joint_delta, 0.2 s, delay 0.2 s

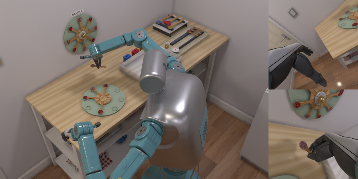R joints 125 34 -119 77 77 -92 114, 638 -339 924, 0 0 -100, 28 -96 0, 6, tips 16 36 124, 24 58 125, 7 56 126. L joints 65 78 -28 132 79 -82 35, 456 306 971, 0 -1 -100, -97 26 0, 96, tips 15 12 123, 21 -106 124, 4 -106 125. Torso joints 188. Base. Camera -121 994 2120, 26 -68 -68, -94 -34 -2

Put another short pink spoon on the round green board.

R501502500502500501501494t501514495i500496499m499493497 L502498500501499497501500 B498519521
